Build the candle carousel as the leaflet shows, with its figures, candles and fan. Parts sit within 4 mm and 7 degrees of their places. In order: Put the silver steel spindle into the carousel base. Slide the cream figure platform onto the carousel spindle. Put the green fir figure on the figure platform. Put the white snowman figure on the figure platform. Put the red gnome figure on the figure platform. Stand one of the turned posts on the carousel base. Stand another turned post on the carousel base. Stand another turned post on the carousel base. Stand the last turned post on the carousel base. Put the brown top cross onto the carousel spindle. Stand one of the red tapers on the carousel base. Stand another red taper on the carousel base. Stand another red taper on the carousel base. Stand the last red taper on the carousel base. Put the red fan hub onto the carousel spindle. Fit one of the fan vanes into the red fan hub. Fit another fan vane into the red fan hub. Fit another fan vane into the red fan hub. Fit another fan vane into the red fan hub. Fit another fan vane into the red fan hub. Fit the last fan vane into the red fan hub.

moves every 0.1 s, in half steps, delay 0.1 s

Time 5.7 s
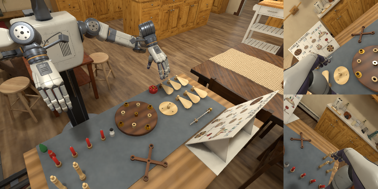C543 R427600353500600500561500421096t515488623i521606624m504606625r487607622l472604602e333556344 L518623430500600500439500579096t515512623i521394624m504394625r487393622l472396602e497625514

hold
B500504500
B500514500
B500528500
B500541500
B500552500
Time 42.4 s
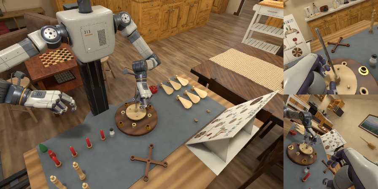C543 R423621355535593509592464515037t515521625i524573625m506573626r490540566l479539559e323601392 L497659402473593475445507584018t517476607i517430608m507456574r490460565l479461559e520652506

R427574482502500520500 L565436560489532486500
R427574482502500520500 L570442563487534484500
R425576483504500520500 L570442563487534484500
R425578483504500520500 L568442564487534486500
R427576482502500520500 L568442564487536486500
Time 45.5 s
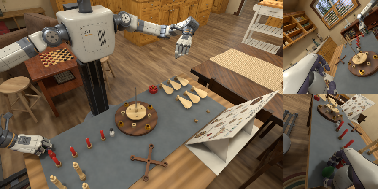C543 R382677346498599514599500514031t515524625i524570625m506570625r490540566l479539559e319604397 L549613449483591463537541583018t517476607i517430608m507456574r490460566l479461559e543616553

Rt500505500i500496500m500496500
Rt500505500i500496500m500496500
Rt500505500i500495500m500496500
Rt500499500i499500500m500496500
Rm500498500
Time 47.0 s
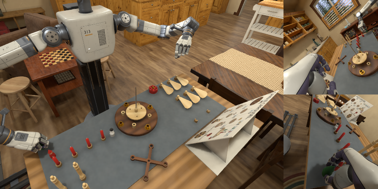C543 R382670346498599514599500514019t515531624i524566625m506564625r490541561l478540554e318601398 L549613449483591463537541583018t517476607i517430608m507456574r490460566l479461559e543616553

Ri499496499
R511494506500498500500
R531484514500492500500
R554470526500486500500
R573460536502484500500e516508487
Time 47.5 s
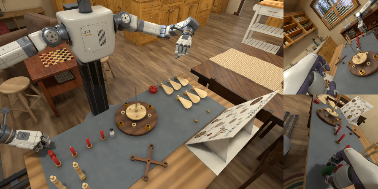C543 R384669347498599514599500516019t515531625i524566625m506564625r490542559l478540554e318601397 L549613449483591463537541583018t517476607i517430608m507456574r490460566l479461559e543616553

R584454542502482500500
R590450543500480500500
R589450545500478500500
R588450543502478500500
R588450543502480498500
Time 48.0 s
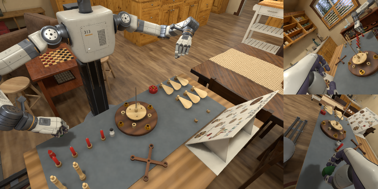C543 R406657357496599514594500533019t515531625i524566625m506564625r490542559l478540554e325606392 L549613449483591463537541584018t517476607i517430608m507456574r490460566l479461559e543616553

R588450543500480498500
R589450545500480500500
R588452543502480500500
R591450545502478500500
R588450543502478500500t502506498l500501499e591504467
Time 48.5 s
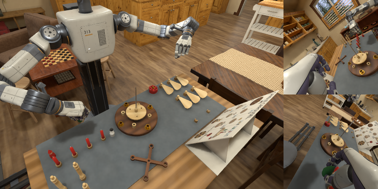C543 R429644369494599513587499550019t515531625i524566625m506564625r490542559l478540554e343614383 L549613449483591463537541584018t517476607i517430608m507456574r490460566l479461559e543616553

R589450545500480498500
R589450545500480498500
R589452545500480500500
R590450543502480500500
R590450543502480498500i499495499
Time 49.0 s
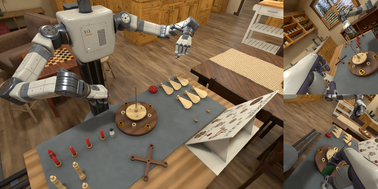C543 R452631380492599512575499566019t516531624i524566625m506564625r490542559l478541553e369614376 L549613449483591463537541584018t517476607i517430608m507456574r490460566l479461559e543616553

R588452543500480498500 L500500500
R587450546500480498500r500500499
R589450545500478500500t500507499
R589450545500478500500
R589450545500480498500e605448523
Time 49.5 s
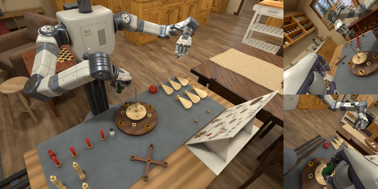C543 R476617392490599511562498579019t516531624i523565625m506564625r490542558l478541553e397607376 L549613449483591463537541584018t517476607i517430608m507456574r490460566l479461559e543616553

R584460542500480498500t501508498r499501499l500500499e594450530
R575476540500478498500e582450532
R562502532500478498500e563456528
R545532521500480498500e541472520
R529564512500480498500e526506517
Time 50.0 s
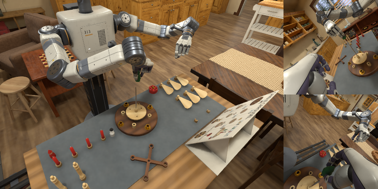C543 R497610402489599509545497589019t515531625i523565626m506564625r490542557l478541552e421595384 L549613449483591463537541584018t517476607i517430608m507456574r490460566l479461559e543616553

R513590505502480498500e519534512
R504608501502478500500e511546512
R500612500500478500500
R500608500500480500500
R498610500500480500500
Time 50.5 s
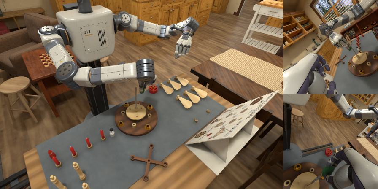C543 R501633404488599507527497596019t515531625i523565626m506564625r490542557l478541552e426602387 L549613449483591463537541584018t517476607i517430608m507456574r490460566l479461559e543616553

R498598500500482498500
R500580502500484498500
R500552500500490500500
R500524502
R500504500
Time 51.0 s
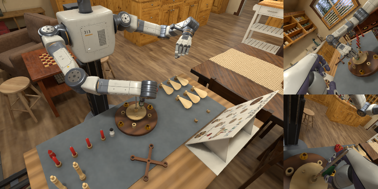C543 R500656404487599505512496599019t515531625i523565626m506564625r490542557l478541552e429612393 L549613449483591463537541584018t517476607i517430608m507456574r490460566l479461559e543616553

hold
hold
hold
R500504498499500496500
R502508498
R500514500499500496500
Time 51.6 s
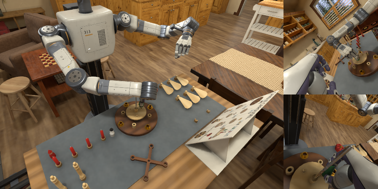C543 R501656404488599505512496599019t515531625i523565626m506564625r490542557l478541552e429612392 L549613449483591463537541583018t517476607i517430608m507456574r490460566l479461559e543616553

R500516500
R500518500
R500518500
R500512500
R500504500
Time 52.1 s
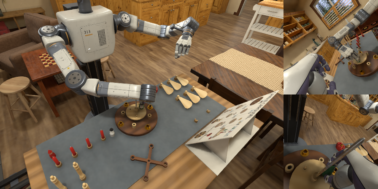C543 R501661404490599505512497599019t515531625i523565626m506564625r490542557l478541552e428614393 L549613449483591463537541583018t517476607i517430608m507456574r490460566l479461559e543616553

hold
hold
Rt500503499i500497499m500499499
Rt501500500i500499500m500499500
Rt500498500i500502500m500502500
Rt500496500i500505500m500505500
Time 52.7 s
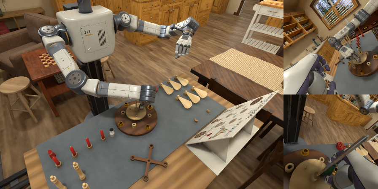C543 R501661404490599505512497599020t516530625i524566626m506564625r490542557l478541552e428614393 L549613449483591463537541583018t517476607i517430608m507456574r490460566l479461559e543616553

Rt500489500i500510500m500510500r500500502l500500502
Rt500491500i500507500m500507501r500500503l500500503
Ri500503500r500500504l500500503
Rm500501500r500498505l501498504
Ri500499500
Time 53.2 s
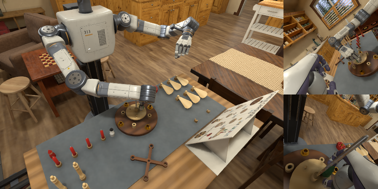C543 R501661404490599505512497599039t515520625i524574626m506573626r490542561l478541555e428614393 L549613449483591463537541583018t517476607i517430608m507456574r490460566l479461559e543616553

Rr500498503l500500502
R502488500r500500502l500500502
R504464499r500500502e507478494
R507442494500502500500e502464491
R506434489500506500500l501500501
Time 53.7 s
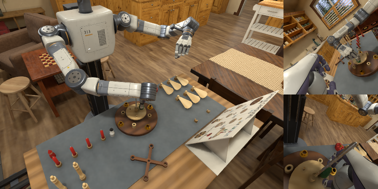C543 R501656404490599505512497599039t515520625i524573626m506573625r490540566l478539559e428613392 L549613449483591463537541583018t517476607i517430608m507456574r490460566l479461559e543616553

R504442479500512500500
R501466467500520500500
R499488455498528500500
R499496447498534498500
R497498444498536498500
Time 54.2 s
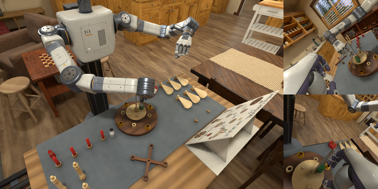C543 R502646395491599505529497596039t515520625i524573626m506573625r490540566l479539560e426607389 L549613449483591463537541583018t517476607i517430608m507456574r490460566l479461559e543616553

R495502446498536498500
R494504448496538499500
R490504453496538499500
R481508459498536498500
R471512467498536498500e433512471
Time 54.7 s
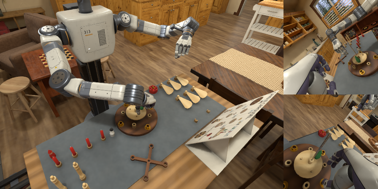C543 R500647382494600505559499581039t515520625i524573626m506573625r490540566l479539560e417608384 L549613449483591463537541583018t517476607i517430608m507456574r490460566l479461559e543616553

R462516473496538499500
R453518481496538499500
R450520486498538498500
R450520486498536498500
R451522488498536498500
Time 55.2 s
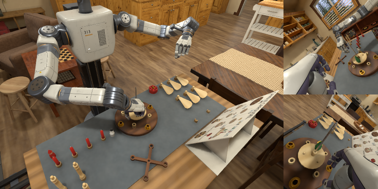C543 R489651376496600504583501556039t515520625i524573626m506573625r490540566l479539560e397612377 L549613449483591463537541583018t517476607i517430608m507456574r490460566l479461559e543616553

R449522488498538498500
R448522486498538500500
R448520486498536500500
R451522488498536498500
R451522488498538498500
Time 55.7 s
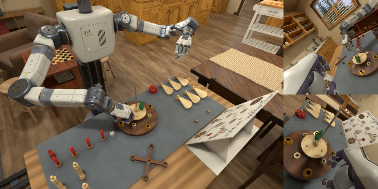C543 R476657373498600503597501525039t515520625i524573626m506573625r490540566l479539560e376615376 L549613449483591463537541583018t517476607i517430608m507456574r490460566l479461559e543616553

R449522488498536498500
R448520486498536498500e436492509
R455518489498532500500
R463516491498526500500
R478510494498518500500
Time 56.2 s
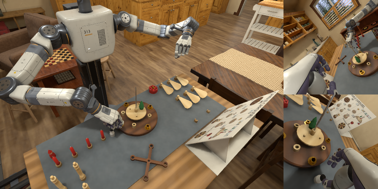C543 R463662370500600501600500494039t515520625i524573626m506573625r490540566l479539560e359615378 L549613449483591463537541583018t517476607i517430608m507456574r490460566l479461559e542616553

R491504496
R498500498500502500500
R500500500
hold
R500504500
R500520500
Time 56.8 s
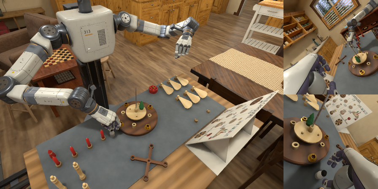C543 R461663369500600500599500488039t515520625i524573626m506573625r490540566l479539560e355615379 L549613449483591463537541583018t517476607i517430608m507456574r490460566l479461559e542616553

R502536500
R502546500
R500550500
R500552500
R500546500
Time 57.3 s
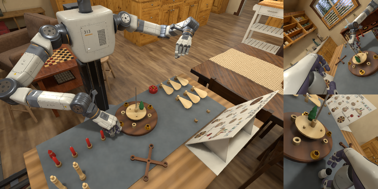C543 R461672369500600500599500488039t515520625i524573626m506573625r490540566l479539560e356618380 L549613449483591463537541583018t517476607i517430608m507456574r490460566l479461559e542616553

R500528500
hold
hold
Rt500506500i500494500m500495500
hold
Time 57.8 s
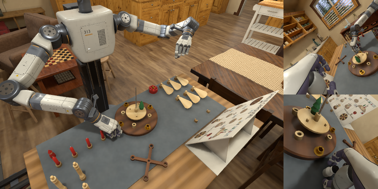C543 R461678369500600500599500488039t515520625i524573626m506573625r490540566l479539560e356621381 L549613449483591463537541583018t517476607i517430608m507456574r490460566l479461559e542616553

Rt500506500i500494500m500495500
Rt500505500i500494500m500495500
Rt499505500i500494500m500495500
Rt499505500i500494500m500495500
Rt500500499i500499499m500495500
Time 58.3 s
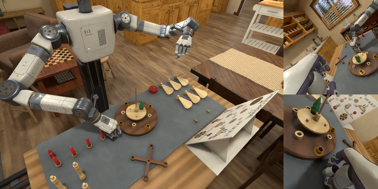C543 R461678369500600500599500488021t515528625i524564626m506565625r490540566l479539560e356621381 L549613449483591463537541583018t517476607i517430608m507456574r490460566l479461559e542616553

Rm500495500
Rt501506498i500496499m500499499l500500499
Rt500512498i499494499m500499499r500500497l500500498
R500498500t500509499i500496500m500501499l500500497
R500488500i499496499m500499499r500500497
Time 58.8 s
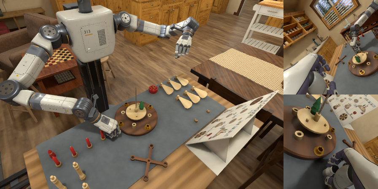C543 R461678369500600500599500488018t515529624i524562625m506563625r490540565l478539558e356621381 L549613449483591463537541583018t517476607i517430608m507456574r490460566l479461559e542616553

R500478500i499495499m500497499r500500497l501501498
R500470500r500500497l501501498
R500472500l501501498
R500482500r500501498l500500498
hold
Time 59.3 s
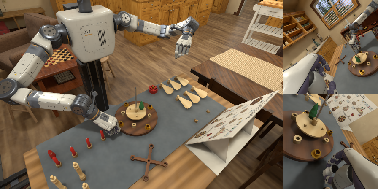C543 R461672369500600500599500488018t514530625i524562626m506563625r490540561l479541555e356619380 L549613449483591463537541583018t517476607i517430608m507456574r490460566l479461559e542616553

hold
Rr500501499l500500499
hold
R509494506
R526486517
R547474529502500500500e541500490
R561464539504500497500e553498487
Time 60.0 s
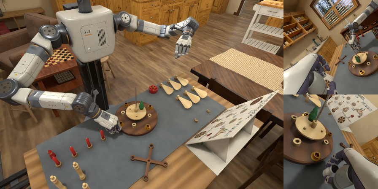C543 R464671370500600500599500488018t514529625i524562626m506563625r490542559l478540553e358619380 L549613449483591463537541583018t517476607i517430608m507456574r490460566l479461559e542616553

R573456546
R576454550502500498500
R575456548504500497500
R573456546
R564464542504500499500
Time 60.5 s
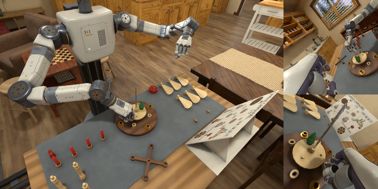C543 R482660382502600503599498488018t514529625i524562626m506563625r490542559l478540553e375619377 L549613449483591463537541584018t517476607i517430608m507456574r490460566l479461559e543616553

R549476531
R533496520502500498500
R517518511
R503526504
R500514500
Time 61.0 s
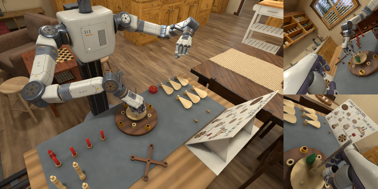C543 R494656389503600505599497488018t514529625i524562626m506563625r490542559l478540553e387620378 L549613449483591463537541583018t517476607i517430608m507456574r490460566l479461559e543616553

hold
hold
R500500502
hold
R500504500
R500508500
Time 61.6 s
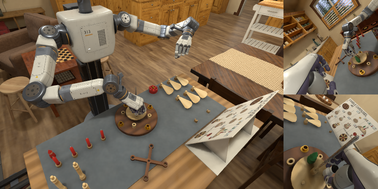C543 R494658389503600505599497488018t514529625i524562626m506563625r490542559l478540553e387621378 L549613449483591463537541583018t517476607i517430608m507456574r490460566l479461559e543616553

R500514500
R500518500
R500520500
R500516500
R500510500e500496498
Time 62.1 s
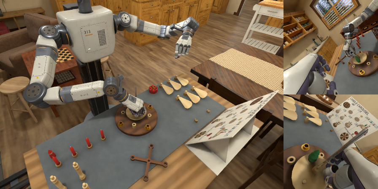C543 R494662389503600505599497488018t514529625i524562626m506563625r490542559l478540553e386622379 L549613449483591463537541583018t517476607i517430608m507456574r490460566l479461559e543616553

Re502494498
hold
hold
Rt502506498i499495498m500498499
Rt501503499i500497499m500499499
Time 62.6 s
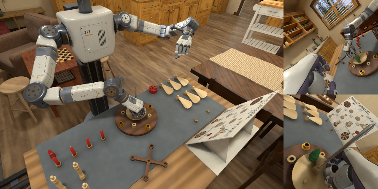C543 R494663389503600505599497488018t514529625i524562626m506563625r490542559l478540553e386622379 L549613449483591463537541583018t517476607i517430608m507456574r490460566l479461559e543616553

Rt499500500i500501500m500501500
Rt500498500i500503500m500503500
Rt500496500i500505500m500505500
Rt500490500i500512500m500510500r500500502l500500502
Rt500492500i500509500m500508500l501498503
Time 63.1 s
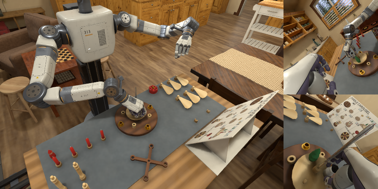C543 R494663389503600505599497488026t515526625i524566626m506567625r490542559l478540553e386622379 L549613449483591463537541583018t517476607i517430608m507456574r490460566l479461559e543616553

Rt500496500l501498503
Rr500500502l501499503
Rr500500502
Rr500500502
R500486500r500500502l500500502
R498462498t501502500i500498500r500499503
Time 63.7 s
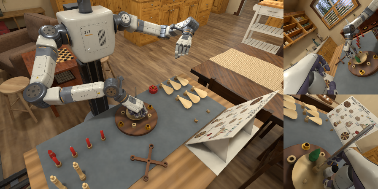C543 R494663389503600505599497488039t514520625i524574626m506574625r490541563l479539558e386622379 L549613449483591463537541583018t517476607i517430608m507456574r490460566l479461559e543616553

R497442496498504502500t501504499i500497499m500499500
R498434498498508502500t501509498i499495499m500497499r500499499l500501498
R493442497500512500500t500499500i500499500m500498500r500500501l500501500
R484462491500516500500t500497501r500500501l500500501
R459482478500522502500
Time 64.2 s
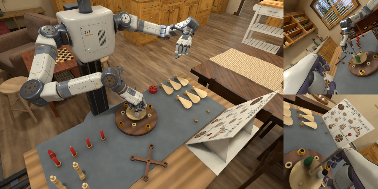C543 R492649389503600504598498482032t515525624i524570625m506572625r490540565l478539558e387617377 L549613449483591463537541583018t517476607i517430608m507456574r490460566l479461559e543616553

R432496465500528502500i500501500
R413506454500532502500
R406512452500534502500e411492502
R404516450500536502500e407490507
R404518452498534502500e408490511
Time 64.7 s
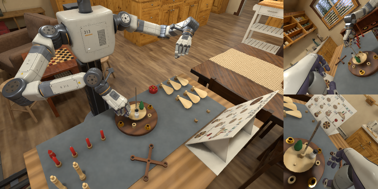C543 R473649378503600503590499456036t515521625i524572625m506572625r490540566l478539560e370615376 L549613449483591463537541583018t517476607i517430608m507456574r490460566l479461559e543616553

R404518452498534502500e413490516
R404516450500534502500e416484519
R404516450500534502500
R404516450498534502500
R406516452498534502500
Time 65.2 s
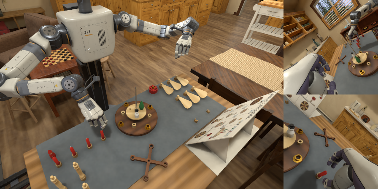C543 R447653366503600502571500430036t515521625i524572625m506572625r490540566l478539560e347611381 L549613449483591463537541583018t517476607i517430608m507456574r490460566l479461559e543616553

R406518452500534502500
R406516452500534502500
R406516452498534502500
R404516450498534502500
R404518450500534502500
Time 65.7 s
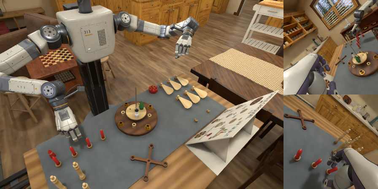C543 R422658353501600501547500411036t515521625i524572625m506572625r490540566l478539560e329605389 L549613449483591463537541583018t517476607i517430608m507456574r490460566l479461559e543616553

R404516450500534502500
R408516451498534502500
R418514458498530502500
R434512467500524502500
R457506478500516502500
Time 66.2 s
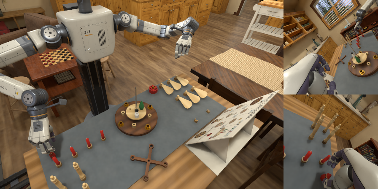C543 R399662341500600500519500402036t515521625i524572625m506572625r490540566l478539560e319597396 L549613449483591463537541583018t517476607i517430608m507456574r490460566l479461559e543616553

R482502489
hold
hold
R500504502
R500518502
R500536500
